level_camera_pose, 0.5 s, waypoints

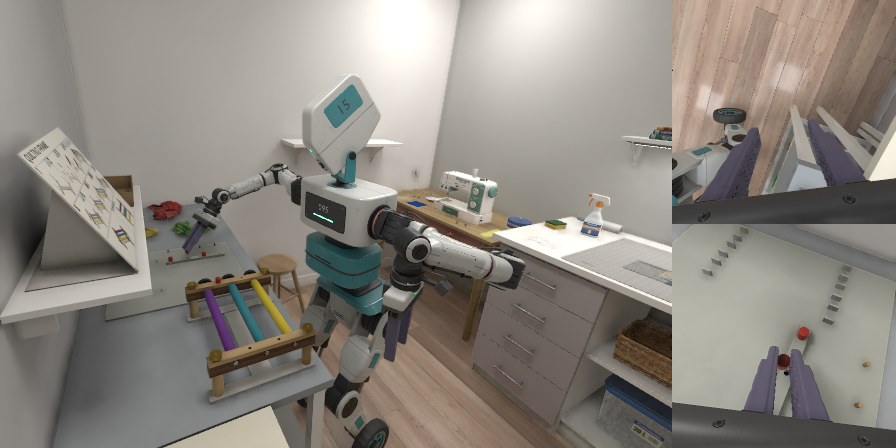R -584 635 1300, -44 77 -46, -72 0 70, 15. L 177 535 641, 0 100 0, -53 0 -85, 60. Base. Camera 709, 2 35 94, 100 -7 0
R354659575456577454428500570015 L544634410500600500447500415060 B500500500

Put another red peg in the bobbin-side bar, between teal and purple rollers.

R378637538469580449416503555008
